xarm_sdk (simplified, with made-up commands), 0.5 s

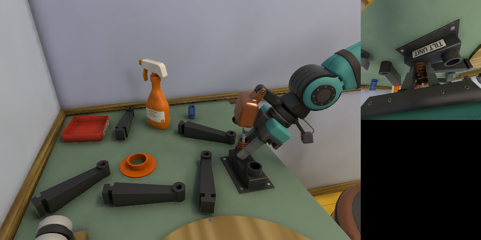R 702 1 47, 61 0 -79, 0 100 0, 26. Camera 837 494 424, 4 -86 -50, -100 -4 -1
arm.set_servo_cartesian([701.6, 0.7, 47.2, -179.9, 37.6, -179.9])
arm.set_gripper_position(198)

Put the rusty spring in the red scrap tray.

arm.set_servo_cartesian([702.0, 0.7, 73.2, -180.0, 37.7, -179.9])
arm.set_gripper_position(119)
